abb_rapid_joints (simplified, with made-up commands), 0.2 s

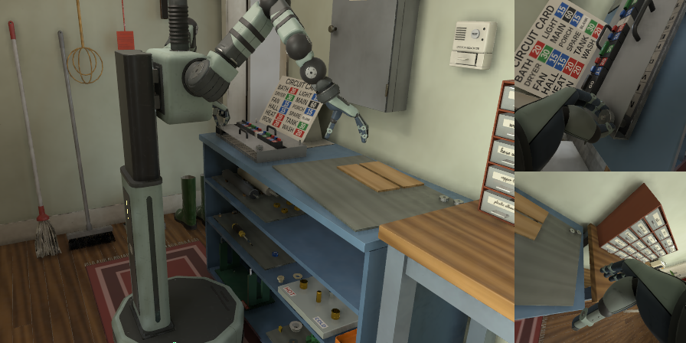R joints 141 5 -78 121 -50 3 -4, 343 -537 248, 0 0 -100, 77 -64 0, 81, tips 13 -10 103, 18 89 104, 3 90 105, -11 90 102. L joints 136 44 -42 106 -42 -6 -71, 388 458 66, 0 0 -100, -93 38 0, 19, tips 13 -23 104, 20 -55 106, 5 -54 105, -8 -36 47. Torso joints 754. Base. Camera -420 -1484 566, 43 84 -33, 89 -46 1
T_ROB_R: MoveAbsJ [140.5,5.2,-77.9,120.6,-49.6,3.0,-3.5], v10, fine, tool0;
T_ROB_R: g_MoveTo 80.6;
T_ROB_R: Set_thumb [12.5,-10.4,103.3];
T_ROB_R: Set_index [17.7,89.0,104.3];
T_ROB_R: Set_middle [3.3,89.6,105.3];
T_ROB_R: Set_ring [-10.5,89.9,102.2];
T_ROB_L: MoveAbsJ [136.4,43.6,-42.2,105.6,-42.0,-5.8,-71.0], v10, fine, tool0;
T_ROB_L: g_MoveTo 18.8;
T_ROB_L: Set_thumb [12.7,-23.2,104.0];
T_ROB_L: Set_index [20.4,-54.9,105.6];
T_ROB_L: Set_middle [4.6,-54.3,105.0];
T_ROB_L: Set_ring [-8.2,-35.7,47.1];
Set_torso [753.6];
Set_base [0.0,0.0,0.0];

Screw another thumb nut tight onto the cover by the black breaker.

T_ROB_R: MoveAbsJ [140.5,5.2,-77.9,120.6,-49.6,3.0,-3.6], v10, fine, tool0;
T_ROB_L: MoveAbsJ [130.5,45.5,-39.6,93.5,-49.0,-24.2,-81.6], v300, fine, tool0;
T_ROB_L: g_MoveTo 3.6;
T_ROB_L: Set_thumb [15.6,-56.7,88.2];
T_ROB_L: Set_index [17.3,-36.0,97.6];
T_ROB_L: Set_middle [4.0,-38.5,97.1];
T_ROB_L: Set_ring [-8.2,-35.3,47.5];
Set_base [0.0,0.1,0.0];
